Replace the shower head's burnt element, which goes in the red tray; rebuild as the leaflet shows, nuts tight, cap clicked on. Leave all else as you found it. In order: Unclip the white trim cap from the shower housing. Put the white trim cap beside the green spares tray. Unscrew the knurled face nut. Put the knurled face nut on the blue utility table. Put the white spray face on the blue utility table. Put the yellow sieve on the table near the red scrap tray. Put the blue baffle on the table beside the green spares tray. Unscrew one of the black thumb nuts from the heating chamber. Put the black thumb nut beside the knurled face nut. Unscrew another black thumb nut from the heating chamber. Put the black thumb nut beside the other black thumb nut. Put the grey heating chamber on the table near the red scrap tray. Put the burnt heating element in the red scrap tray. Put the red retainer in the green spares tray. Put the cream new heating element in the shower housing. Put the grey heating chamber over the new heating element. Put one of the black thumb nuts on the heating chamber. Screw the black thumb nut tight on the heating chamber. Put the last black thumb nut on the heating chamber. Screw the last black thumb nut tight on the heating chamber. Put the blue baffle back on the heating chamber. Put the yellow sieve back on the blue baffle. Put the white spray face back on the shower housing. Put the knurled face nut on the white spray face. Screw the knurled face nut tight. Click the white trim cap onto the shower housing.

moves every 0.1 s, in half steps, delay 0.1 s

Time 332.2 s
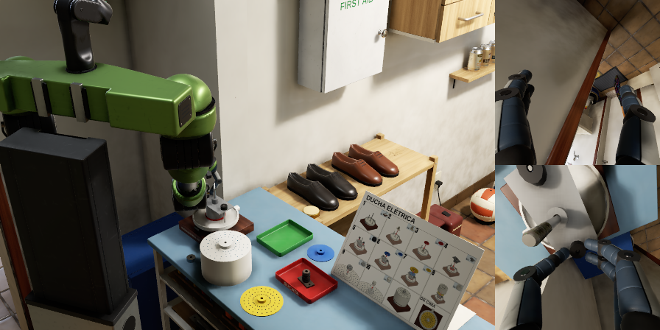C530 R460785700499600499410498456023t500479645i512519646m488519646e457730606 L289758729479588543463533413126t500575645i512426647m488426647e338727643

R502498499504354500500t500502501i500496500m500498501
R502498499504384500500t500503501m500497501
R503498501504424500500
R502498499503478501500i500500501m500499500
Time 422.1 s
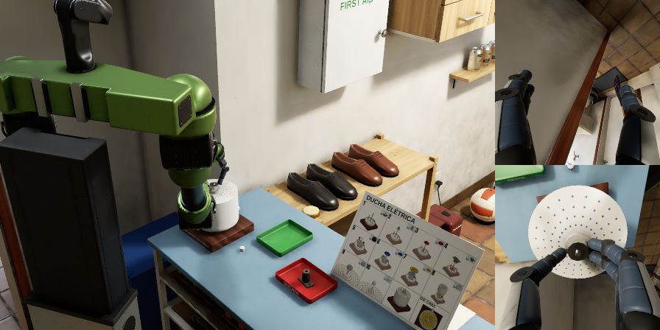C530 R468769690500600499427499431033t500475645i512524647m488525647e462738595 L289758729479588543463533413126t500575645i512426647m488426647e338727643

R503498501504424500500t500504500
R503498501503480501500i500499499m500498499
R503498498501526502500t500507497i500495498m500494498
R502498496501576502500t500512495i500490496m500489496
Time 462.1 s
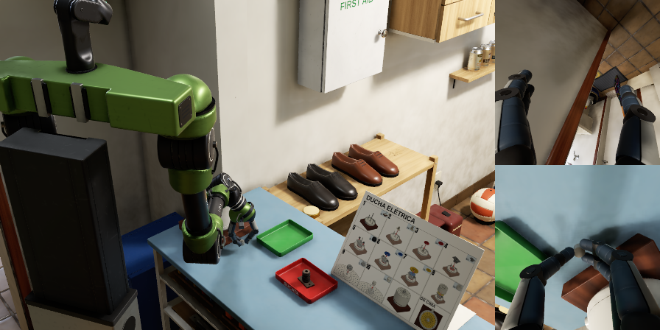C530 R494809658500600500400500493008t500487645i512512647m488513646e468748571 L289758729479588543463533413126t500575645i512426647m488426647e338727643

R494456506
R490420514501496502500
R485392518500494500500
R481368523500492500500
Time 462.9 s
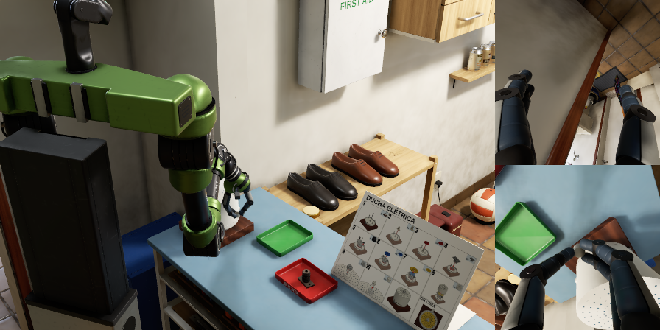C530 R489780664499600501401499487008t500487645i512512647m488513646e468747577 L289758729479588543463533413126t500575645i512426647m488426647e338727643

R455368553501488502500
R441390572501488502500
R427414587501488502500
R421448596500490500500
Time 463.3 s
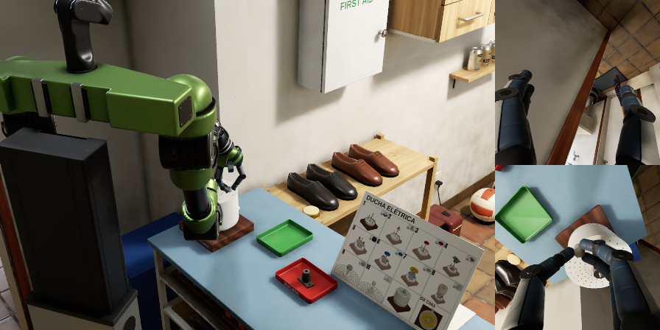C530 R482760673498600501402499480008t500487645i512512647m488513646e466742589 L289758729479588543463533413126t500575645i512426647m488426647e338727643

R422478595498492501500t500506498i500493497m500493497
R441510572501494502500
R462532545501496502500
R482532520
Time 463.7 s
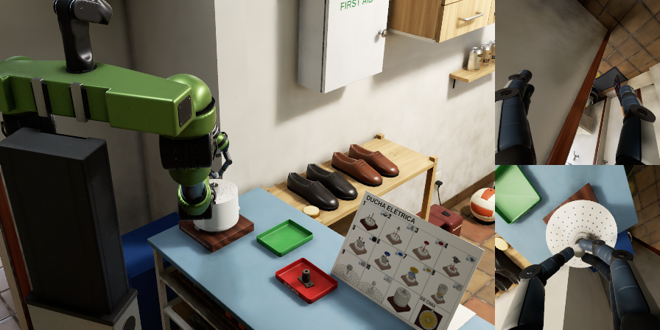C530 R471757688498600500403498476008t500487645i512511646m488512646e462734602 L289758729479588543463533413126t500575645i512426647m488426647e338727643

hold
hold
hold
hold
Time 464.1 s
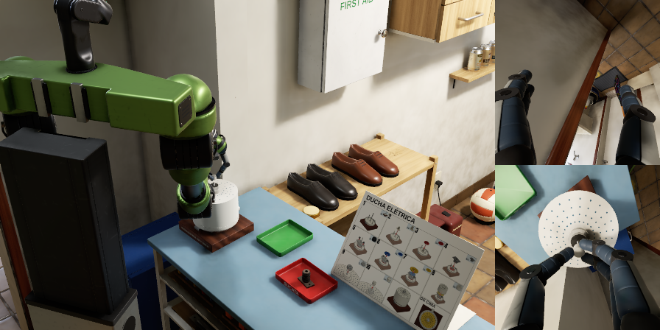C530 R469760689498600500403498475008t500487645i512511646m488512646e461733603 L289758729479588543463533413126t500575645i512426647m488426647e338727643

R501500497
hold
R500506496501500497500
R498514497502500496500
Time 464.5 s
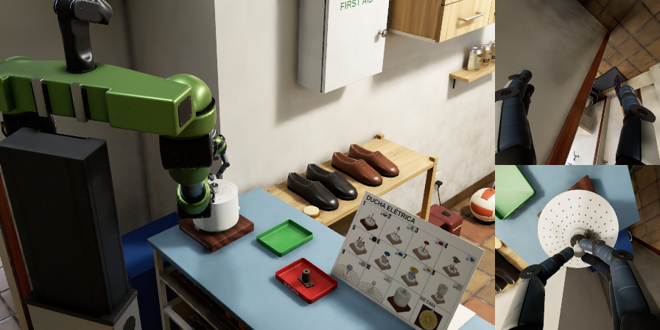C530 R469761690498600500403498475008t500487645i512511646m488512646e461733603 L289758729479588543463533413126t500575645i512426647m488426647e338727643

R498518497
R499516498
R501514497
R501514497
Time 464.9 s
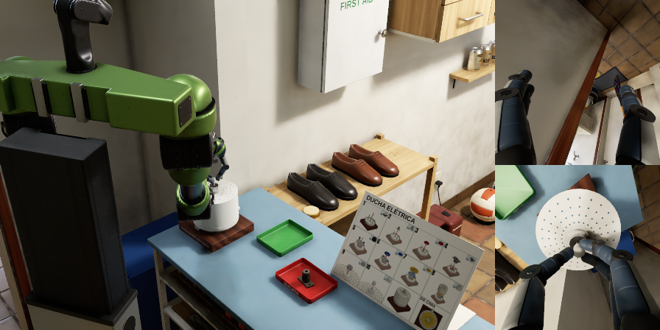C530 R469763689500600501403500475008t500487645i512511646m488512646e460734602 L289758729479588543463533413126t500575645i512426647m488426647e338727643

R502512496
R502510496
hold
hold
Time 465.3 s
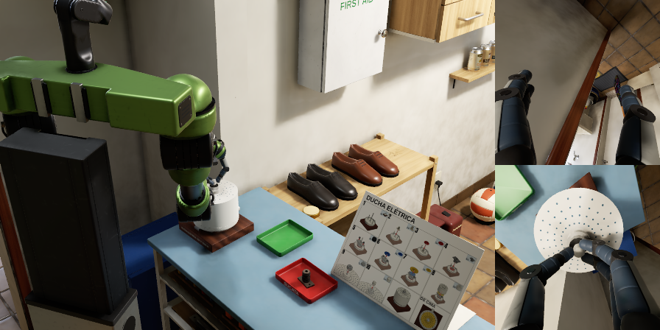C530 R469765689500600501403500475008t500487645i512511646m488512646e461734601 L289758729479588543463533413126t500575645i512426647m488426647e338727643

R501500497
hold
hold
R501500497t500511496i500491497m500491497
Rt500513494i500489496m500490496
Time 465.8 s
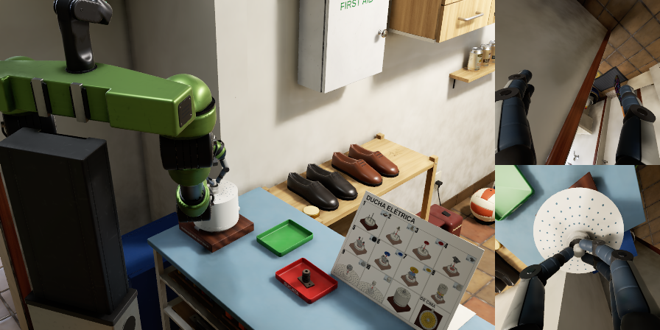C530 R469766689500600501403500475008t500487645i512511646m488512646e461734601 L289758729479588543463533413126t500575645i512426647m488426647e338727643

R501504497t500514494
R501508497m500490496
R501510497t500513495m500489496
R501512497
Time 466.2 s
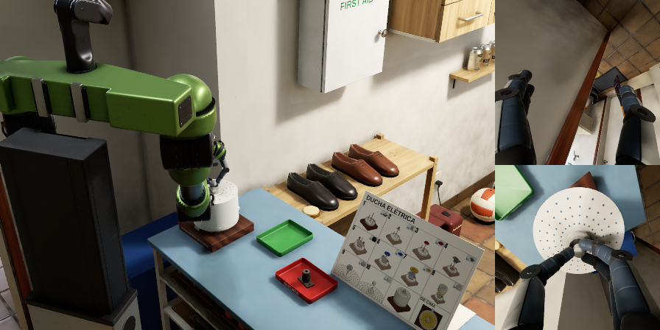C530 R469766689500600501403500475007t500487644i512511646m488512646e461734601 L289758729479588543463533413126t500575645i512426647m488426647e338727643

R501514497
R501516497
hold
hold
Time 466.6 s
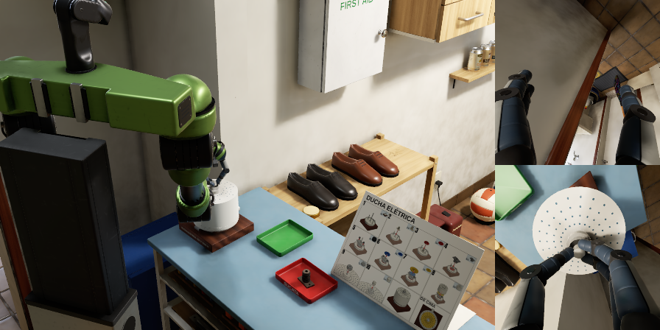C530 R469767690500600502403500475006t500487644i512509646m488512646e461734601 L289758729479588543463533413126t500575645i512426647m488426647e338727643

R501506497
R501498497
R501494497
R501490497
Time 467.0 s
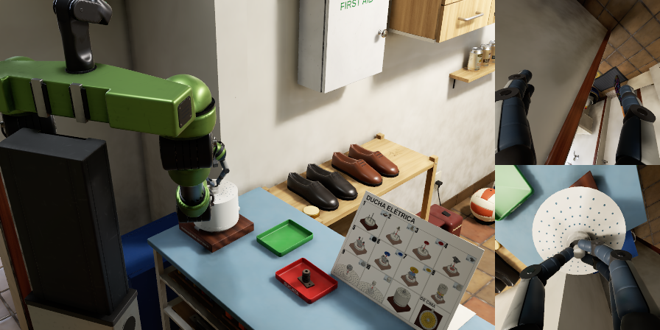C530 R469767689500600502403500475006t500487645i512509646m488511645e461734601 L289758729479588543463533413126t500575645i512426647m488426647e338727643

R501490497
R501488497
hold
hold
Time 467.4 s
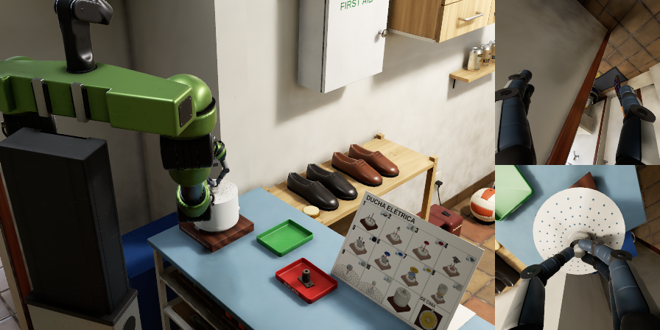C530 R469766689500600501403500475007t500487645i512510646m488512646e461734601 L289758729478588543463533413126t500575645i512426647m488426647e338727643

hold
Rt500507498i500495498m500494498
Rt500500499i500499500m500499500
Rt500499500i500501500m500501500
Rt500497499i500503499m500503499
R501496497t500497500i500503499m500504499
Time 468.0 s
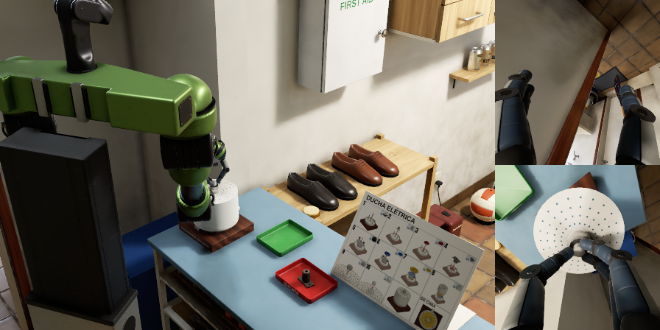C530 R469766689500600501403500475010t500486645i512512647m488513647e461734601 L289758729479588543463533413126t500575645i512426647m488426647e338727643

Rt500493500i500509499m500507500
hold
Ri500506500
hold
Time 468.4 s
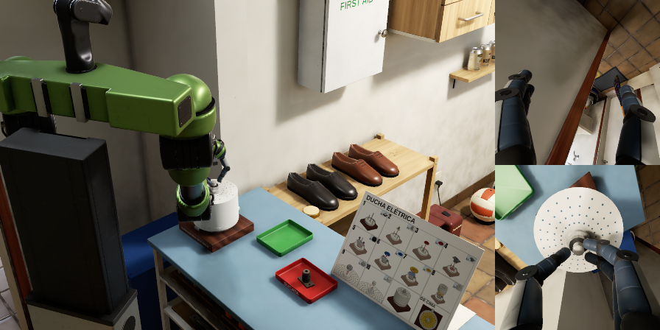C530 R469765690500600501403500475022t500480645i512518646m488519646e461734602 L289758729479588543463533413126t500575645i512426647m488426647e338727643

hold
R500486496t500491500i500509500m500509500
R500466496t500483500i500517500m500518500
R503446482502500499500
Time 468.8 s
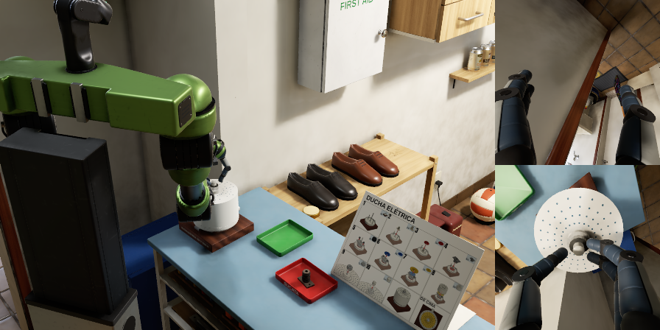C530 R469765689500600501403500475032t500474645i512524646m488524647e461734602 L289758729479588543463533413126t500575645i512426647m488426647e338727643

R507434454503500498500i500511500
R511442418507498496500
R512460387509496495500
R514482374510496494500
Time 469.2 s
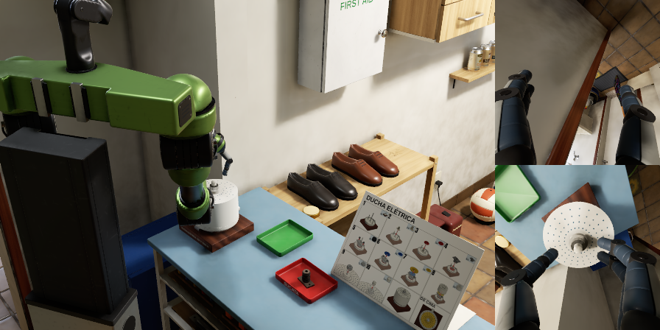C530 R469756683501600504403502475059t500462645i512537646m488537646e461736599 L289758729479588543463533413126t500575645i512426647m488426647e338727643

R516496373509496495500
R513504388508498498500
R512506408505498497500
R507506435
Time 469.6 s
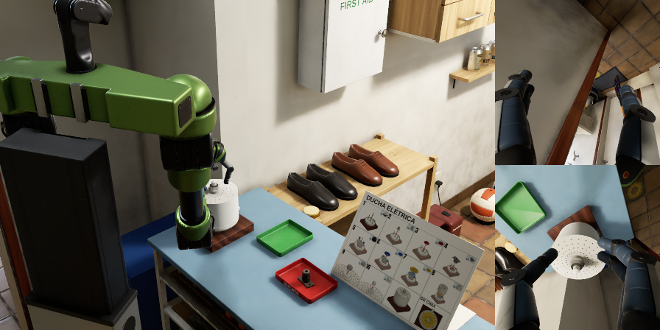C530 R471755664503600509404506473059t500461645i512538646m488538646e462744583 L289758729479588543463533413126t500575645i512426647m488426647e338727643

R505504462
R502500480500500500500
hold
R501498494
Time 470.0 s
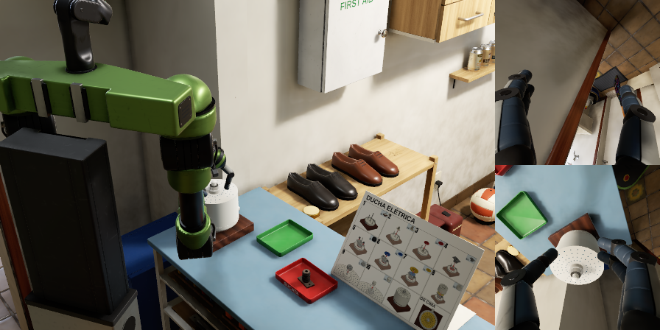C530 R472755658504599510404507473059t500461645i512538646m488538646e462747575 L289758729479588543463533413126t500575645i512426647m488426647e338727643

R502500496
hold
hold
hold
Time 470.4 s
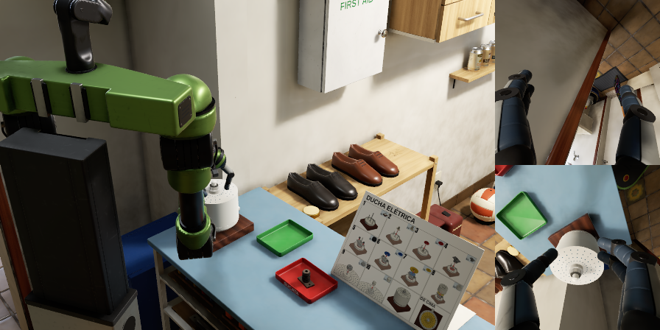C530 R472755658504599510404507473059t500461645i512538646m488538646e462747575 L289758729479588543463533413126t500575645i512426647m488426647e338727643

R502500496
hold
hold
hold
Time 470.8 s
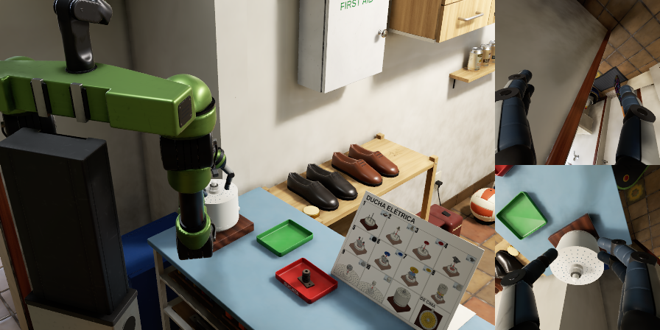C530 R472755658504599510404507473059t500461645i512538646m488538646e462747575 L289758729479588543463533413126t500575645i512426647m488426647e338727643

done
